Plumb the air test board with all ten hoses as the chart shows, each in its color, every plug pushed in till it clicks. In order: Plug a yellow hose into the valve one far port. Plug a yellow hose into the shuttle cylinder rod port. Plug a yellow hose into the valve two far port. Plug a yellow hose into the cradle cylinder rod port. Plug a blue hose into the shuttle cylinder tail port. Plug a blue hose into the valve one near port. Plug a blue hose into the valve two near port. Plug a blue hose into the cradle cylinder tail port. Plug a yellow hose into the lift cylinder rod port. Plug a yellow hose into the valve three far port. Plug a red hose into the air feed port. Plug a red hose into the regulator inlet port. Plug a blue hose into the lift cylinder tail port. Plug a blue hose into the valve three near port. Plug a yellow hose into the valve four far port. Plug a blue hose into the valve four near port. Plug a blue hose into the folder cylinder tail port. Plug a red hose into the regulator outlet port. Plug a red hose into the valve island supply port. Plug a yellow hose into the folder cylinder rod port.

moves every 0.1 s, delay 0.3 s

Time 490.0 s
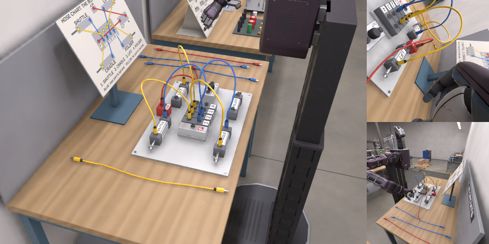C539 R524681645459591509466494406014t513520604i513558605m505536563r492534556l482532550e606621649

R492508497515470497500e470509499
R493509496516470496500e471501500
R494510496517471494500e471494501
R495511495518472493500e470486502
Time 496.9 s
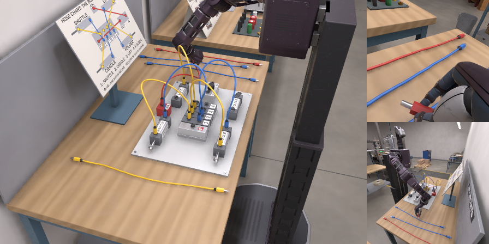C539 R513727650484588545598507520002t512528604i513548605m505537553r491535547l482535543e539637624

hold
hold
hold
hold
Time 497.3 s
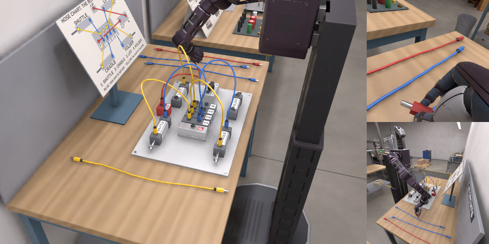C539 R513726650485588545598507520002t512528604i513548605m505537553r491535547l482535543e539637624

R499489495e497489502
R498477491499500500500
R496464487495502502500
R496457483490505505500
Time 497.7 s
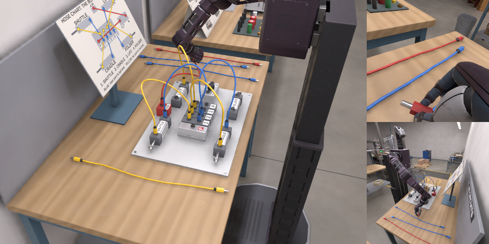C539 R512725649485588545598507520002t512528604i513548605m505537553r491535547l482535543e538636624

R493450478485508507500e515456523
R492445473480509508500e515452520
R489443468477511508500
R489444465477512506500e516463512
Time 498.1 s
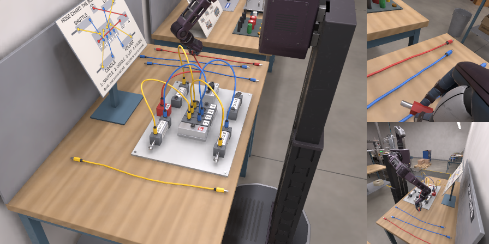C539 R510709643482592535598515513002t512528604i513548605m505537553r491535547l482535543e542621632

R489446464477513504500e514469508
R490448462476514503500e512471505
R494451461476517501500e511476504
R501453461476521499500e515479506
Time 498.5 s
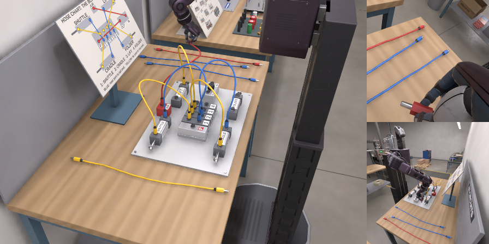C539 R506687629476597509596525491002t512528604i513548605m505537553r491535547l482535543e548605637

R513461466479524496500e523486511
R525469472482527493500
R538480479487529491500
R547489485491531491500
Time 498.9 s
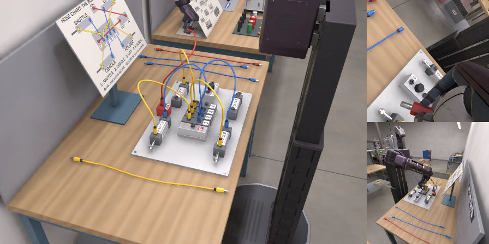C539 R506669614475596486589517458002t511528604i513548605m505537553r491535547l482535543e554596640

R556500488493531492500
R559511488492530496500e578530520
R550527486488526504500e579542513
R536542486484520513500e568541503
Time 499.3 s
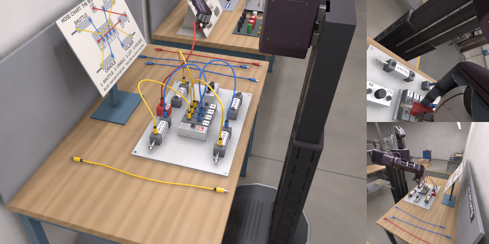C539 R524664607478596482565501424002t511528604i513548605m505537553r491535547l482535543e575598648

R520555487483511518500
R507562489484504520500
R496565491487501518500e484525499
R490562493491500515500e481540496
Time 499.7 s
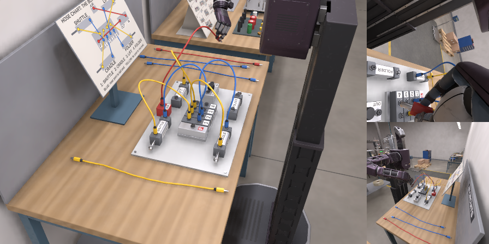C539 R539679602459587472543491410002t511528604i513548605m505537553r491535547l482535543e600613651

R488552493494500511500e488548492
R488543493495500508500e497550489
R489536493497501505500e500547487
R489526495498501503500e499533489
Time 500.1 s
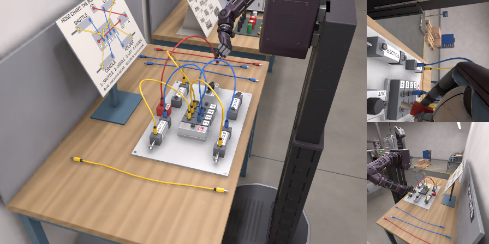C539 R535701599443572460545487412002t511528604i513548605m505537553r491535547l482535543e594626650

R492516496e498521492
R495507497
hold
R500500499
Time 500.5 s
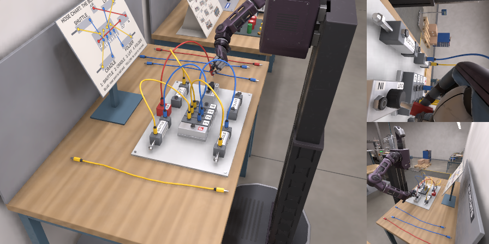C539 R531713597439567458545485412002t511528604i513548605m505537553r491535547l482535543e593641645

hold
hold
hold
hold
